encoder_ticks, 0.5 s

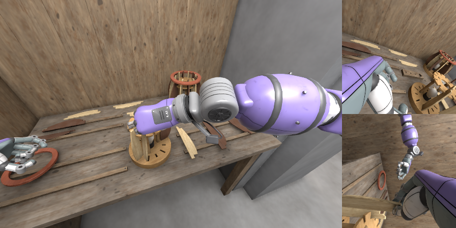R joints 104 44 -86 127 73 -29 -40, 422 66 288, 62 42 -66, -45 88 14, 1, tips 15 39 124, 24 55 125, 6 56 125, -10 43 56. L joints -18 54 45 112 109 -56 28, 379 362 227, 17 -86 -48, -95 -27 16, 34, tips 15 -12 111, 15 -80 112, 6 -43 74, -10 -40 66. Torso joints 478. Base. Camera 147 -4 557, 77 -4 -64, -5 -100 0
3231,2546,1068,3489,2875,1715,1590,1,15,39,124,24,55,125,6,56,125,-10,43,56,1838,2666,2562,3323,3287,1412,2366,34,15,-12,111,15,-80,112,6,-43,74,-10,-40,66,478,0,0,2048

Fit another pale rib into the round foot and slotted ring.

3188,2627,1013,3447,3126,1785,1153,0,17,53,119,22,47,122,6,49,122,-10,43,56,1838,2667,2562,3323,3287,1412,2366,34,15,-13,111,15,-80,112,6,-43,74,-10,-40,66,478,0,0,2048
